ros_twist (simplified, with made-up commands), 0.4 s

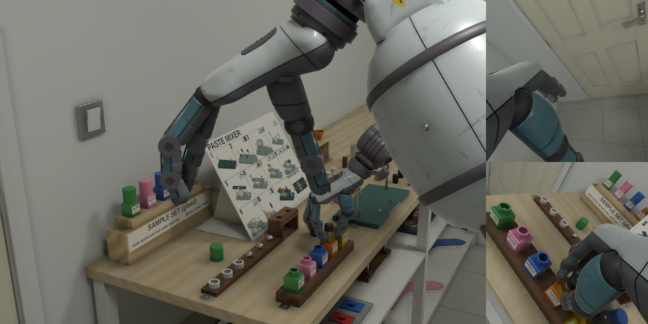R 525 -405 84, 0 0 -100, 100 -5 0, 19, tips 14 39 152, 35 75 154, 9 81 154. L 698 398 518, 0 0 -100, -100 0 0, 119, tips 21 14 152, 30 -130 154, 6 -130 154. Base. Camera 681 991 733, 4 -95 -31, -100 -3 -3

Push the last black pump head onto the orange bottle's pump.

right_twist: {linear: {x: -0.002, y: 0.002, z: 0.000}, angular: {x: 0.00, y: 0.00, z: -0.40}}
right_gripper: {position: 0.004}
right_thumb: {thumb_x: 0.004, thumb_y: 0.000, thumb_z: 0.000}
right_index: {index_x: 0.000, index_y: 0.000, index_z: 0.000}
right_middle: {middle_x: 0.000, middle_y: 0.000, middle_z: 0.000}
left_twist: {linear: {x: 0.000, y: 0.000, z: 0.000}, angular: {x: 0.00, y: 0.00, z: 0.00}}
left_gripper: {position: 0.119}
left_thumb: {thumb_x: 0.000, thumb_y: 0.000, thumb_z: 0.000}
left_index: {index_x: 0.000, index_y: 0.000, index_z: 0.000}
left_middle: {middle_x: 0.000, middle_y: 0.000, middle_z: 0.000}
cmd_vel: {linear: {x: 0.000, y: 0.000}, angular: {z: 0.000}}
